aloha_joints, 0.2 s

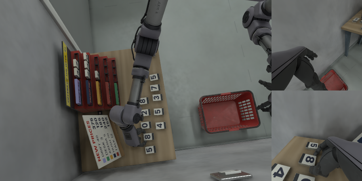R joints 24 8 59 44 -56 -13, 583 -228 13, -10 49 -87, 99 11 -6, 20, tips 16 20 125, 22 66 126, 5 43 74, -11 40 66, -27 38 59. L joints -12 -3 138 -2 -99 5, 334 257 187, -17 -8 -98, -98 -10 18, 96, tips 15 12 123, 26 -105 124, 5 -106 125, -16 -106 122, -40 -102 103. Torso joints 541. Base. Camera 590 -262 1101, -22 -3 -98, -13 99 0
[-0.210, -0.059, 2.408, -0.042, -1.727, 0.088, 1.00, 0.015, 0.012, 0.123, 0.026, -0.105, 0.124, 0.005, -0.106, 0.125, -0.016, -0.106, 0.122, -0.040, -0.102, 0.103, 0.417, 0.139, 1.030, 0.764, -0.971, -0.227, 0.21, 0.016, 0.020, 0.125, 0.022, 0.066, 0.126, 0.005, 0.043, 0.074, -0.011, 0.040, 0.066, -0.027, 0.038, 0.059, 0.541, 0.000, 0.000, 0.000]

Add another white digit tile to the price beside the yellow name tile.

[-0.210, -0.059, 2.409, -0.041, -1.728, 0.088, 1.00, 0.015, 0.012, 0.123, 0.026, -0.105, 0.124, 0.005, -0.106, 0.125, -0.016, -0.106, 0.122, -0.040, -0.102, 0.103, 0.408, 0.138, 1.053, 0.756, -0.978, -0.215, 0.05, 0.015, 0.028, 0.123, 0.022, 0.061, 0.124, 0.005, 0.043, 0.074, -0.011, 0.041, 0.066, -0.027, 0.038, 0.059, 0.541, 0.000, 0.000, 0.000]
